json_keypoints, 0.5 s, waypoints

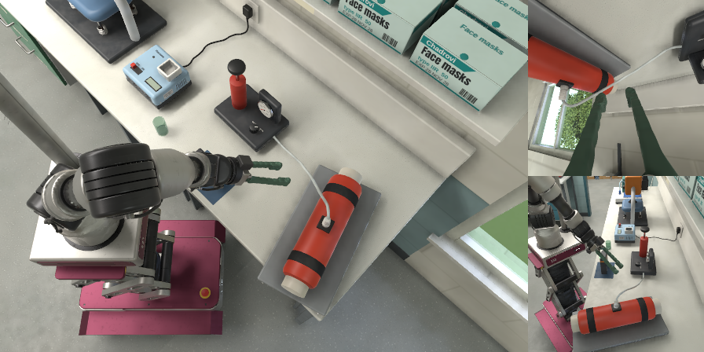R 544 122 198, 75 23 -62, -39 91 -14, 38. Camera 485 -327 1224, 1 40 -92, 100 0 1
{"arm": {"points": [454.2, 94.8, 272.8, 555.2, 95.6, 201.8, 532.5, 148.4, 193.8]}}

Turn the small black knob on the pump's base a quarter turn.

{"arm": {"points": [462.0, 127.8, 274.7, 551.4, 158.0, 194.6, 503.0, 190.0, 175.9]}}
